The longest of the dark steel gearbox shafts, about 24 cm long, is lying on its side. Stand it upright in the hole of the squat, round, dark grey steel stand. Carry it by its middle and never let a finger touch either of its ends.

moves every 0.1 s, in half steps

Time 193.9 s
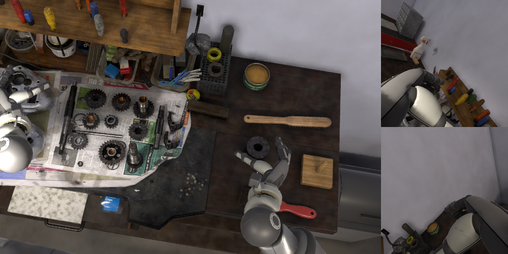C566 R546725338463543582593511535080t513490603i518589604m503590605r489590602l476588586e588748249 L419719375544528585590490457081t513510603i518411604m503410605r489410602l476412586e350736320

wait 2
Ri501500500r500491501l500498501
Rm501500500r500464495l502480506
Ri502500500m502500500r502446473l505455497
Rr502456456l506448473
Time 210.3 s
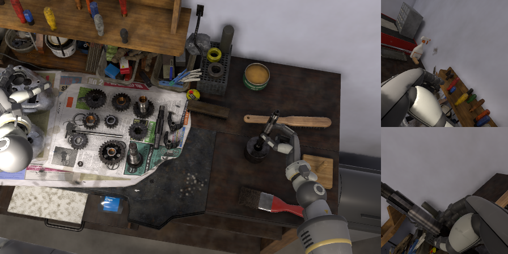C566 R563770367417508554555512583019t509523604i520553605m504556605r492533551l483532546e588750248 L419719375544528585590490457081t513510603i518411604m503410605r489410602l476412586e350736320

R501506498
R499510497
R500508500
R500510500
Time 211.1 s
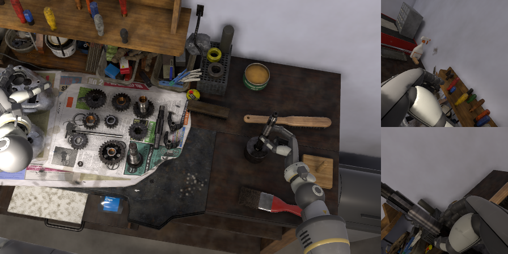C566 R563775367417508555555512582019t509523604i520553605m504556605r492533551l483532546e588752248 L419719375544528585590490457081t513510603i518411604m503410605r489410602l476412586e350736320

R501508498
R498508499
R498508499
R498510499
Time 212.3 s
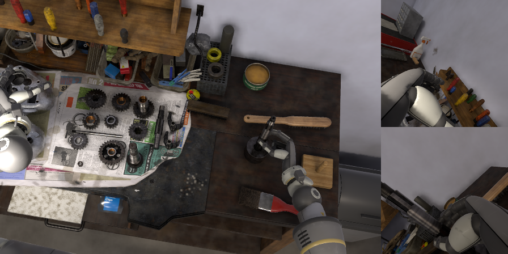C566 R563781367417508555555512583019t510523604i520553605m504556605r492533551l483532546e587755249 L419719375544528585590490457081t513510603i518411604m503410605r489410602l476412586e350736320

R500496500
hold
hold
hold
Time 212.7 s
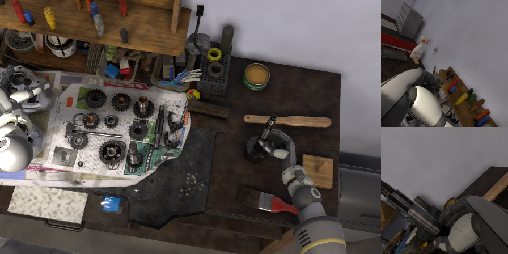C566 R563781367417508555555512582019t510523604i520554605m504555605r492533551l483532546e587755249 L419719375544528585590490457081t513510603i518411604m503410605r489410602l476412586e350736320

hold
hold
R500500500t503516495i499492497m500493497
Rt499500500i500499500m500499500
Rt500499500i500501500m500501500
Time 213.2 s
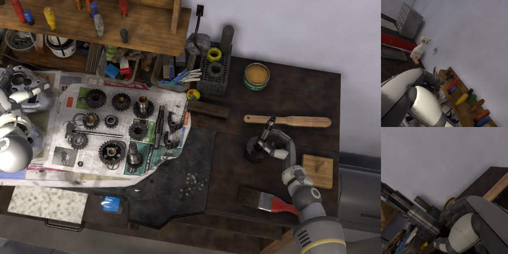C566 R563781367417508555555512583021t509521604i520554605m504556605r492533551l483532546e587755249 L419719375544528585590490457081t513510603i518411604m503410605r489410602l476412586e350736320

hold
Rt501501500i500501500m500501500
Rt501500500i500501500m500501500
Rt501496500i500505500m500505500
Rt502492499i500509500m500508500r500500502l500500502
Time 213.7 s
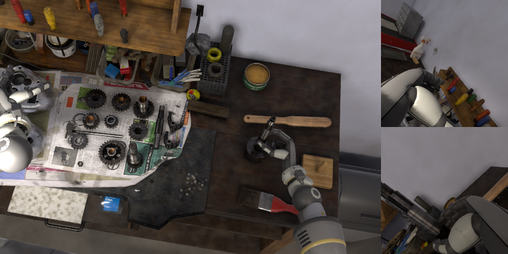C566 R563781367417508555555512583028t510519604i520558605m504560605r492533551l483532546e587755249 L419719375544528585590490457081t513510603i518411604m503410605r489410602l476412586e350736320

Rt502490500i500511500m501511500r500501503
Rt502492500i500509500l500500502
Rt501496500r500500503
Rm500501500r500500502l500500501
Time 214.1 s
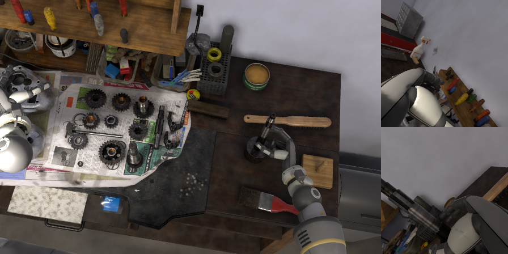C566 R563781367417508555555512583046t512510604i520568605m505569605r492534554l482532548e587755249 L419719375544528585590490457081t513510603i518411604m503410605r489410602l476412586e350736320

hold
hold
R501500498i499500500l500501501
R504500495
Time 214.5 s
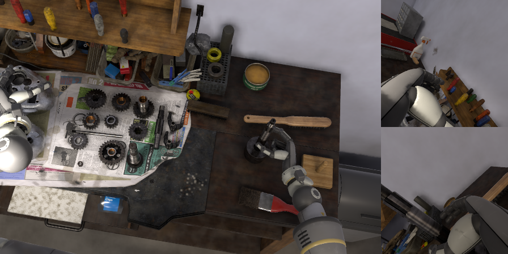C566 R563781367417508555555512582046t512510604i520568605m505569605r492534555l482532549e587755249 L419719375544528585590490457081t513510603i518411604m503410605r489410602l476412586e350736320

R511498491
R521498488l500500501
R531496481
R540492473
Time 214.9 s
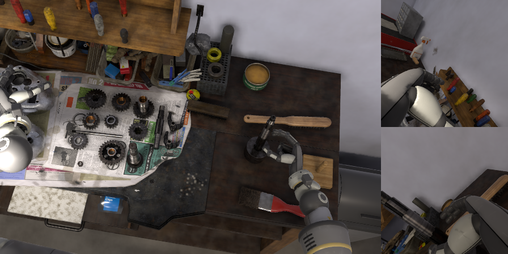C566 R568780364417508555555512582046t512510604i520568605m505569605r492534555l482532550e587753247 L419719375544528585590490457081t513510603i518411604m503410605r489410602l476412586e350736320

R545488471
R546486469
R540486473
R532482479
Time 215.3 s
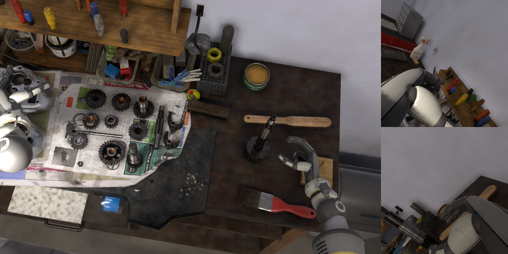C566 R578777358417508555555512582046t512510604i520568605m505569605r492534555l482532550e588748242 L419719375544528585590490457081t513510603i518411604m503410605r489410602l476412586e350736320

R523484487
R515486492
R508492496
hold
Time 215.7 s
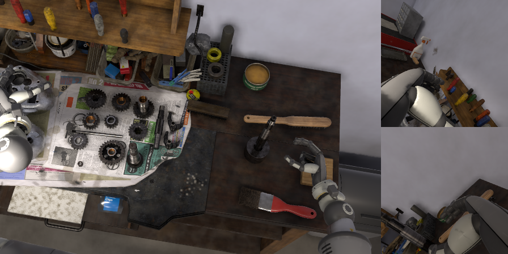C566 R580775356417508555555512583046t512510604i520568605m505569605r492534555l482532550e588746240 L419719375544528585590490457081t513510603i518411604m503410605r489410602l476412586e350736320

hold
R500500500
hold
hold
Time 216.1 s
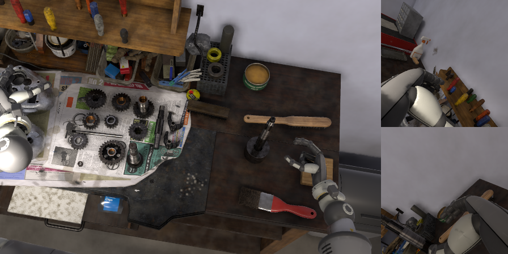C566 R580775356417508555555512583046t512510604i520568605m505569605r492534555l482532550e588746240 L419719375544528585590490457081t513510603i518411604m503410605r489410602l476412586e350736320

hold
hold
hold
hold
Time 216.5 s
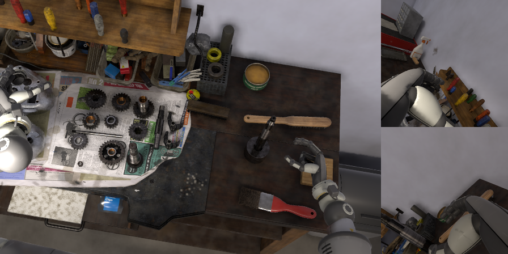C566 R580775356417508555555512583046t512510604i520568605m505569605r492534555l482532550e588746240 L419719375544528585590490457081t513510603i518411604m503410605r489410602l476412586e350736320

hold
hold
hold
hold
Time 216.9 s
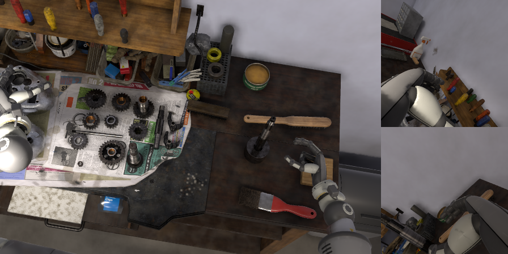C566 R580775356417508555555512583046t512510604i520568605m505569605r492534555l482532550e588746240 L419719375544528585590490457081t513510603i518411604m503410605r489410602l476412586e350736320

hold
hold
hold
hold
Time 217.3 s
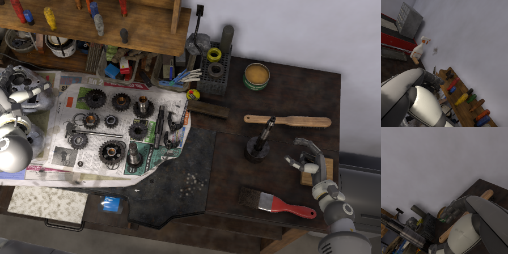C566 R580775356417508555555512583046t512510604i520568605m505569605r492534555l482532550e588746240 L419719375544528585590490457081t513510603i518411604m503410605r489410602l476412586e350736320

hold
hold
hold
hold
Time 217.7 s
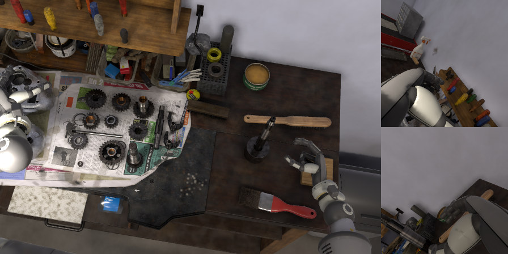C566 R580775356417508555555512583046t512510604i520568605m505569605r492534555l482532550e588746240 L419719375544528585590490457081t513510603i518411604m503410605r489410602l476412586e350736320

done
